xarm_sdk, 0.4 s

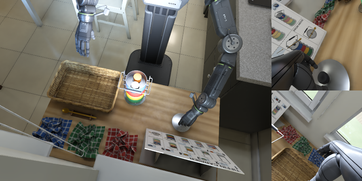R 500 -271 397, 0 0 -100, 100 0 0, 81, tips 13 -10 103, 18 89 104, 3 90 105, -11 90 102, -24 88 86. L 626 265 43, 0 0 -100, -82 57 0, 31, tips 12 -10 104, 12 -69 105, 5 -37 62, -8 -34 55, -18 -33 50. Base. Camera 976 18 1069, -42 -5 -91, -22 97 4
right.set_servo_cartesian([499.8, -271.5, 396.8, -179.9, 0.0, 90.0])
right.set_gripper_position(850)
right.move_thumb(12.5, -10.4, 103.3)
right.move_index(17.8, 89.0, 104.3)
right.move_middle(3.3, 89.6, 105.3)
right.move_ring(-10.5, 89.9, 102.2)
right.move_little(-23.7, 87.8, 85.8)
left.set_servo_cartesian([626.0, 265.3, 43.2, 180.0, 0.0, -124.9])
left.set_gripper_position(322)
left.move_thumb(12.5, -9.7, 104.4)
left.move_index(12.1, -68.9, 105.3)
left.move_middle(5.3, -36.8, 62.3)
left.move_ring(-8.2, -34.0, 55.4)
left.move_little(-18.2, -33.0, 49.7)
base.move(0.0, 0.0, 0.0)

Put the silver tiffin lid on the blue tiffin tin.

right.set_servo_cartesian([499.7, -271.5, 396.8, -179.9, 0.1, 90.0])
left.set_servo_cartesian([625.1, 265.2, 28.8, 180.0, 0.1, -124.9])
left.set_gripper_position(318)
left.move_thumb(12.4, -9.7, 104.4)
left.move_index(12.1, -69.4, 105.3)
left.move_middle(5.3, -36.9, 61.9)
left.move_ring(-8.2, -34.0, 54.9)
left.move_little(-18.1, -33.0, 49.4)
base.move(0.1, 0.1, 0.0)
